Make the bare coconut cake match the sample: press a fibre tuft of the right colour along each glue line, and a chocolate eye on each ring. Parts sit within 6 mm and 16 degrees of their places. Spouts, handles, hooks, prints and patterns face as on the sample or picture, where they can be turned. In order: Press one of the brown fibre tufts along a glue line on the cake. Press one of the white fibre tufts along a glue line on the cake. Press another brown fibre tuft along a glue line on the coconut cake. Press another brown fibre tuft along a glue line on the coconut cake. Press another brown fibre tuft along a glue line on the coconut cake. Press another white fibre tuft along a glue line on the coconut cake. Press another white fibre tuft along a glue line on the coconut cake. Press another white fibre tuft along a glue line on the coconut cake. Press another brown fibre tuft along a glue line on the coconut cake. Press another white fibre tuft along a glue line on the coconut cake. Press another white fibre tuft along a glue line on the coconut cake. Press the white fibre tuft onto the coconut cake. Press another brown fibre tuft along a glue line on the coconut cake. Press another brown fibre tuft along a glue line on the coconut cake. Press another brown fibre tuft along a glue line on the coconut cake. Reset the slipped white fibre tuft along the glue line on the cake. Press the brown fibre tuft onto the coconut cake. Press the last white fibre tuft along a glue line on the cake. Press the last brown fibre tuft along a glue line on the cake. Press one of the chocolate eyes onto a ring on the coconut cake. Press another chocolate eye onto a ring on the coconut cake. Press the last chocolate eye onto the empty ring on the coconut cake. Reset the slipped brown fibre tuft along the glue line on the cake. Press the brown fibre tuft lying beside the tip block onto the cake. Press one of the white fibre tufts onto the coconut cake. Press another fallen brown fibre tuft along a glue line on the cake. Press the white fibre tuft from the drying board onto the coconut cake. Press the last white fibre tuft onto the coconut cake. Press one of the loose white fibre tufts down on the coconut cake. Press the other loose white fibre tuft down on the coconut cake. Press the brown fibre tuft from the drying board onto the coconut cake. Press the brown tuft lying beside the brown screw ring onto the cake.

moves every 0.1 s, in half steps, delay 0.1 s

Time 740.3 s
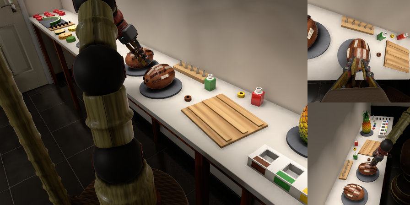C534 R480622526541591500565470430017e462532425

R535494517491512533500
R536496520493510533500
R539498518493510533500
R539500516491512533500
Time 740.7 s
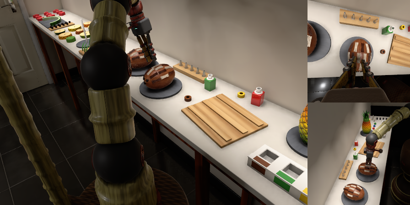C534 R488622530516598491565483426017e472537433

R541504517491512533500
R541508519491512533500
R539512518492510531500
R535514515493508527500
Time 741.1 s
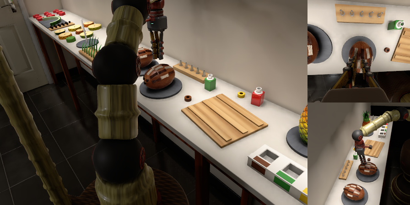C534 R495623534493599485562492422017e481544441

R525516509495508519500
R512514501498506514500
R503508497500504508500
R501502496
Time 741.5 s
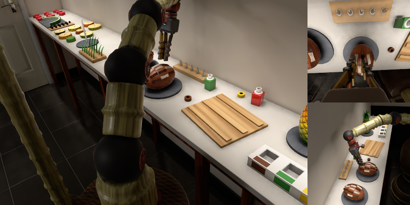C534 R501627537476595482558499418017e490553448

R501500498500500500500
hold
hold
hold
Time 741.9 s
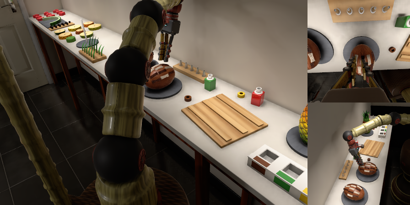C534 R501628537475595482557499418017e490553448

hold
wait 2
R498504493499500502500
R494508492499498502500
R496508493
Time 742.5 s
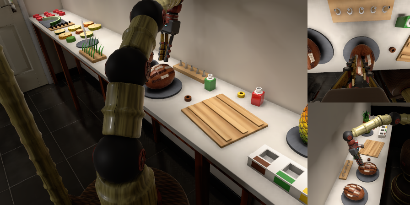C534 R500629537475595481558499418017e490553448

R498504493
R500502494
hold
hold
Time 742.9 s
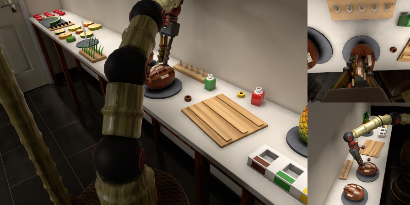C534 R500630537475595481558499419017e490553448

hold
R501500496
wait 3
R499502496
hold
hold
R501496498
R502490499
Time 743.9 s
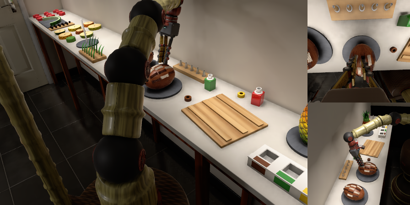C534 R500630537475595481558499419017e490553448

R506482500501500502500
R505474497502500501500
R491470494503498488500
R473468491504498478500
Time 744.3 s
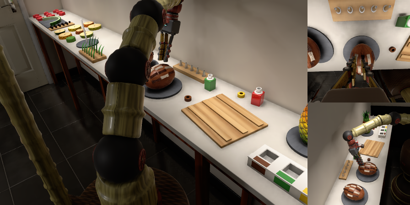C534 R501627537475595482558499419017e490553448

R460472487503498472500
R460482486504498470500
R462494486504496470500
R465502485503496472500
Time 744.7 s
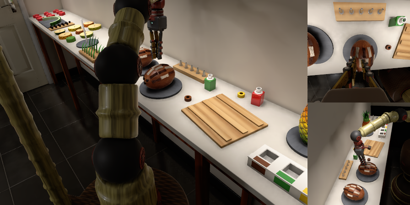C534 R491623535499599484559488420017e477543441

R471512486502498476500
R480516491503500480500
R489514493503500488500
R497508495502498494500
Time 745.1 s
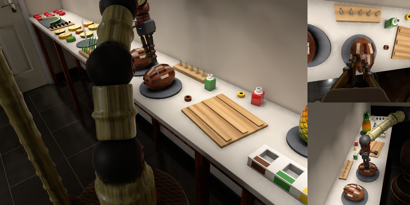C534 R486626533514598486557480420017e471540438

R503508495
R503512495500500500500
R503510495
R502506494
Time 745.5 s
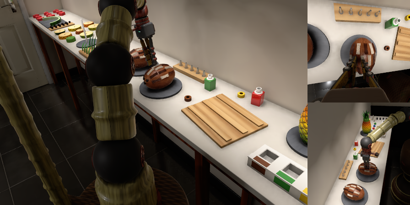C534 R486629533515598486557480421017e470541438

hold
hold
R501500496
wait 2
R501502498
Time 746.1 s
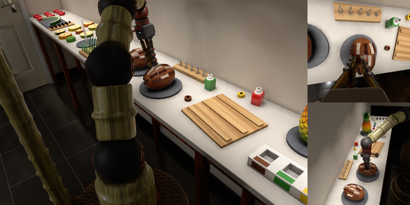C534 R486630532515598486557480421017e470541438

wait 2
R501498498
R501490498
R498482499
R499474498
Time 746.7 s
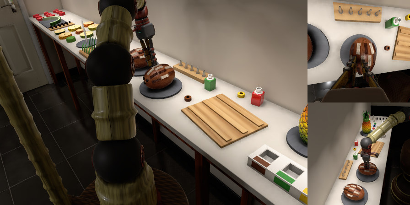C534 R486628533515598486557480421017e470541438

R504476491511500507500
R511482482519500513500
R517484475523500516500
R519488476523502516500
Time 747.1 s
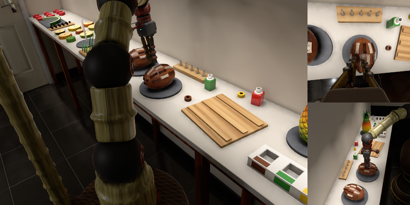C534 R487625531509599495558491419017e472536432

R518496478523502516500
R516498479523500516500
R513498481521500516500
R511498482515500512500
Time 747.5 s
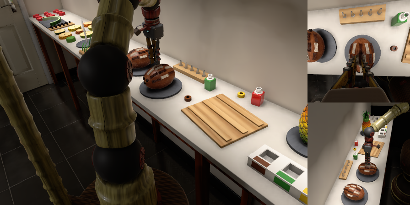C534 R491625526496599514557514419017e476527416

R507502487511500507500
R505502495505500503500
R502508499
R500512500
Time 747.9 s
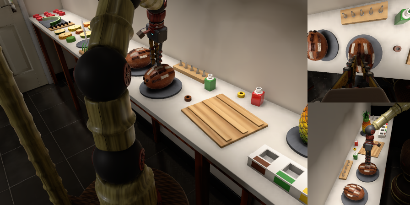C534 R492626525492598519557520420017e477526413

R498512499
R500506500
hold
hold
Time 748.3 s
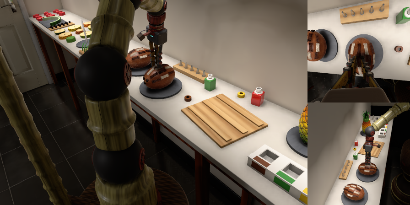C534 R492628525492598518557520420017e477527414

hold
hold
R501502498
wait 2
R501498498
R501492496
R503484495
R504474493
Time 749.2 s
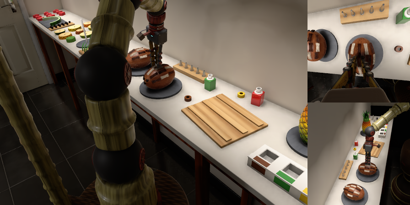C534 R492628525492598518557519420017e477527414

R499460489496500499500
R493448488489498495540
R484430492482498491540
R478420490476500490540
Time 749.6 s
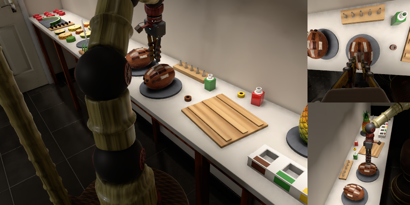C534 R490617523495599511558512419017e476525414

R480432491479500493540
R487454493487500495540
R495474495494500498540
R499484496498500499532
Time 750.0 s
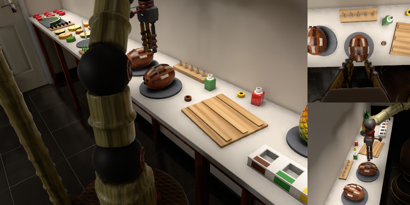C534 R487606523500600501558501419042e474525418

hold
hold
hold
hold
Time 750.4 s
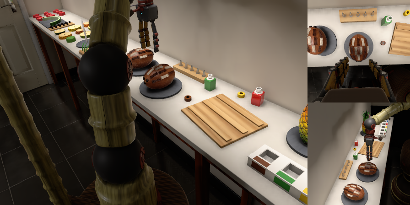C534 R487606522500600500558500419070e474525418

R501496496
hold
hold
hold
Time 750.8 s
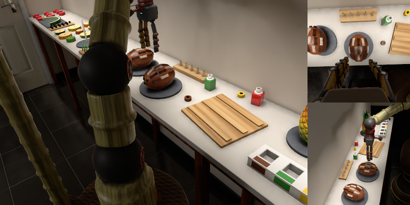C534 R486606522500600500558500419070e474525418

hold
hold
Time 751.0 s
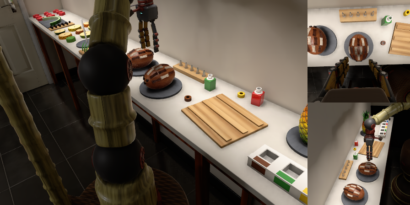C534 R486606522500600500558500419070e474525418

hold
hold
hold
hold
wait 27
done
